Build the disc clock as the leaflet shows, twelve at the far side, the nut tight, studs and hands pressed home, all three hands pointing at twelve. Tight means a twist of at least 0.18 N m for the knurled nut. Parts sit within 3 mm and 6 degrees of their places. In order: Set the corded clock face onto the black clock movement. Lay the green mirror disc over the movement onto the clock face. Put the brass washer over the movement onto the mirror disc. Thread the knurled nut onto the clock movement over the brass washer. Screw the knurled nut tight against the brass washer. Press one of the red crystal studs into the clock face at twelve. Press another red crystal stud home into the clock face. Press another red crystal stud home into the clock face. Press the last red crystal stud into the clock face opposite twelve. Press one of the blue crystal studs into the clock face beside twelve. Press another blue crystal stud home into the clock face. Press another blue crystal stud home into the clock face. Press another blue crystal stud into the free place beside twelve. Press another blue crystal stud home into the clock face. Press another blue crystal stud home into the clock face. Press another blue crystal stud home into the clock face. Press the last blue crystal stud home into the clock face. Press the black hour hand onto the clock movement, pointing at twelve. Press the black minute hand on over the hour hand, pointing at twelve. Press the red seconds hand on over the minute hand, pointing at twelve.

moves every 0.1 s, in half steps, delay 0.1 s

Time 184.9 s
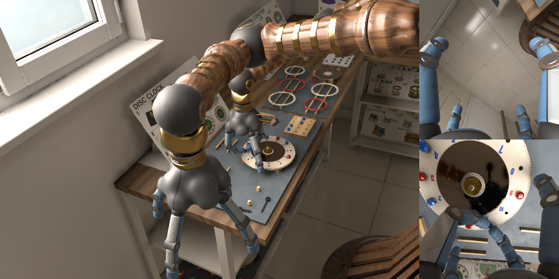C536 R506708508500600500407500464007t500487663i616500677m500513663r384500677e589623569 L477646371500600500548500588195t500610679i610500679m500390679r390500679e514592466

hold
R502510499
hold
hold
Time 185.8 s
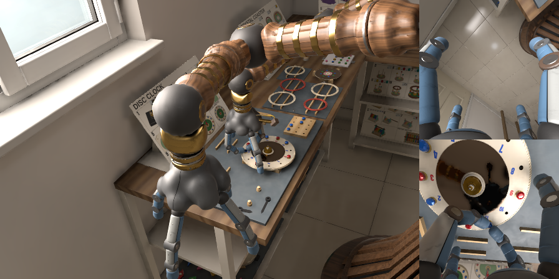C536 R506708508500600501407500464007t500487663i616500677m500514663r384500677e589623569 L477646371500600500548500588195t500610679i610500679m500390679r390500679e514592466

R507474501t500495500i511500494m500505500r489500494e497486510
R523478514500502500500i519500489r480500489e516494517
R542486528i520500488e540502529
R566494547500504500500i518500488r486500491e565506543
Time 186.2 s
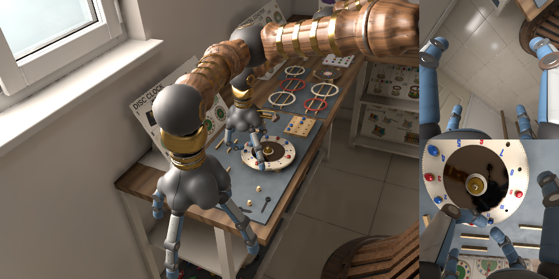C536 R508704509500600501406500465016t500482663i625500672m500518663r374500672e591621572 L477646371500600500548500588195t500610679i610500679m500390679r390500679e514592466

R586498558500506500500i512500491r488500491e583508551
R593500564499508498500i508500494r490500492e594506552
R596500567499508498500e597500549
R596500567499506498500i502500498
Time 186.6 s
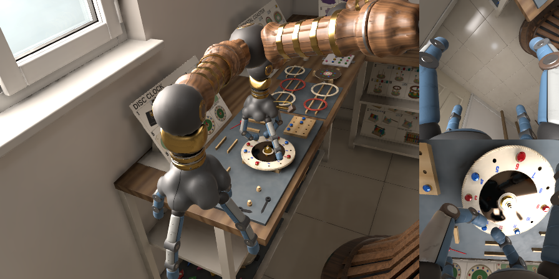C536 R524703521499600500405499469018t500481663i644500659m500519663r357500660e608623583 L477646371500600500548500588195t500610679i610500679m500390679r390500679e514592466

R593500566499506498500
R587502560501506497500i501500499
R575506552501506497500
R548516534i505500496
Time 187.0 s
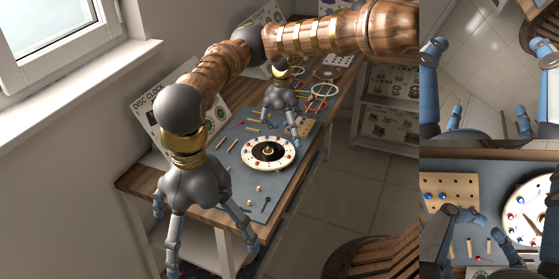C536 R544703535499600500404499473018t500481663i642500661m500519663r355500658e632622592 L477646371500600500548500588195t500610679i610500679m500390679r390500679e514592466

R521524515i503500497e517498504
R505518502
R502506499
hold
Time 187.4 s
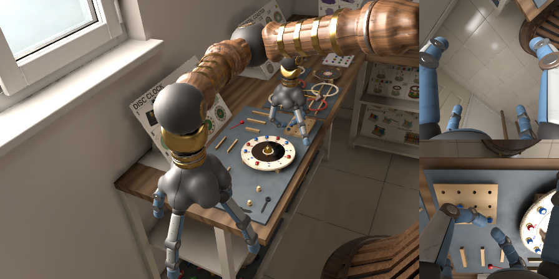C536 R550707540500600500403500474018t500481663i646500657m500519663r355500658e639622593 L477646371500600500548500588195t500610679i610500679m500390679r390500679e514592466

hold
hold
hold
R499508498
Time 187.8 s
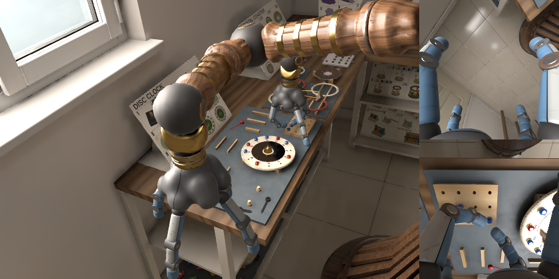C536 R551707540500600500403500474018t500481663i646500657m500519663r355500658e639622593 L477646371500600500548500588195t500610679i610500679m500390679r390500679e514592466

R499518498
R501518497
R501512497
hold
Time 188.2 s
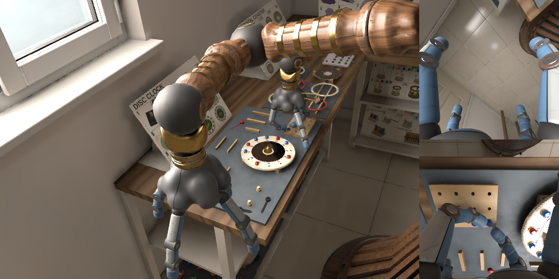C536 R550710540500600500403500474018t500481663i646500657m500519663r355500658e639623592 L477646371500600500548500588195t500610679i610500679m500390679r390500679e514592466

R502500499
Rt500503500m500497500
Rt500505500m500495500
Rt500505500m500495500
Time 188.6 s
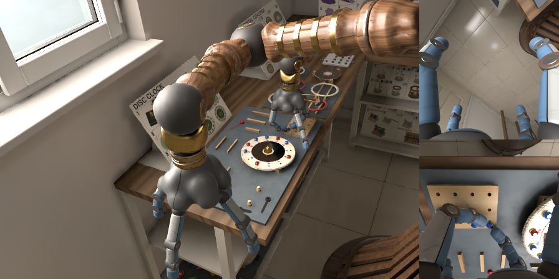C536 R550711540500600500403500474015t500483663i646500657m500517663r355500658e639623592 L477646371500600500548500588195t500610679i610500679m500390679r390500679e514592466

Rt500505500m500495500
Rt500505500m500495500
Rt500502500m500498500
Rt500502498i498500502m500496497r501500501
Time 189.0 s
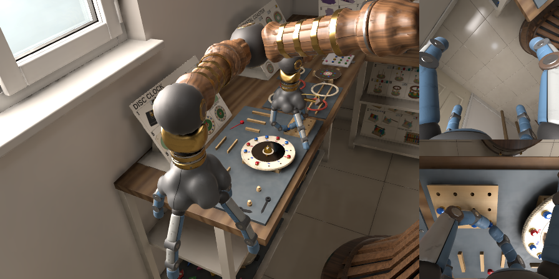C536 R550711540500600500403500474006t500488664i646500657m500514664r355500658e639623592 L477646371500600500548500588195t500610679i610500679m500390679r390500679e514592466

Rt500503496i494500506m500494494r505500505
Ri493500506m500494495r508500506
Ri493500506r508500506
Rt500504497i495500504m500493495r508500506
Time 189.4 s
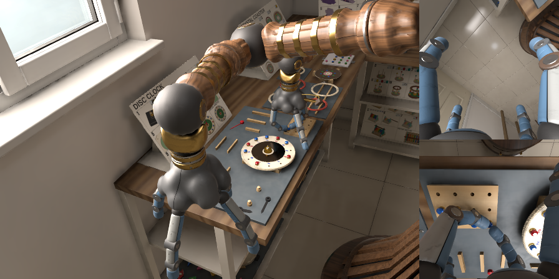C536 R550711540500600500403500474007t500487663i639500664m500513663r361500663e639623592 L477646371500600500548500588195t500610679i610500679m500390679r390500679e514592466

Rt500505496i497500502r508500505
Ri496500503m500492494r508500505
R501496497i497500502r508500505
R501486497i498500501r508500505
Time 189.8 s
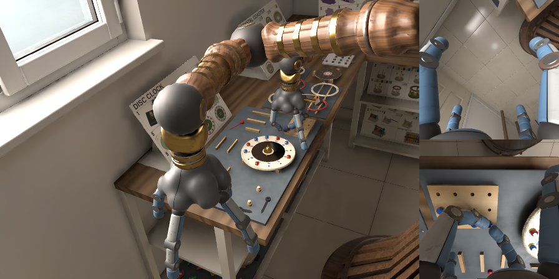C536 R550711540500600500403500474007t500487663i631500669m500513663r370500669e639623592 L477646371500600500548500588195t500610679i610500679m500390679r390500679e514592466

R499474496r508500505
R488460486r509500504
R471454471500498500500
R446466446500494500500i504500497r505500502
